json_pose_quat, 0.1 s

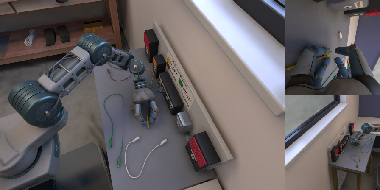R 568 -30 827, -16 -85 -51, -77 -21 61, 29, tips 0 -23 157, 24 0 157, 0 24 157, -23 0 157. Base. Camera 410 -312 1556, 23 49 -84, 91 -41 0
{"arm": {"position": [0.568, -0.030, 0.827], "rotation": [0.474, 0.765, -0.410, 0.148], "gripper": 0.029, "thumb": [0.000, -0.023, 0.157], "index": [0.024, 0.000, 0.157], "middle": [0.000, 0.024, 0.157], "ring": [-0.023, 0.000, 0.157]}, "base": [0.000, 0.000, 0.000]}

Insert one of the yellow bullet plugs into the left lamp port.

{"arm": {"position": [0.567, -0.031, 0.825], "rotation": [0.476, 0.766, -0.405, 0.148], "gripper": 0.031, "thumb": [0.000, -0.025, 0.157], "ring": [-0.025, 0.000, 0.159]}}
